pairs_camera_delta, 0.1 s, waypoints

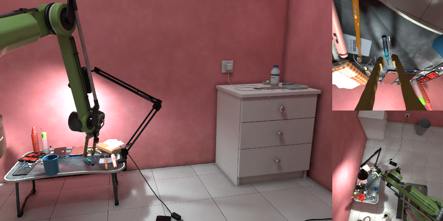R -428 238 1468, -27 81 52, -76 15 -63, 23. Camera 859, -2 -97 -23

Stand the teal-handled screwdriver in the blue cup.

position x=+0 y=+10 z=+2 rotation rx=+0.0 ry=+0.2 rz=-0.1
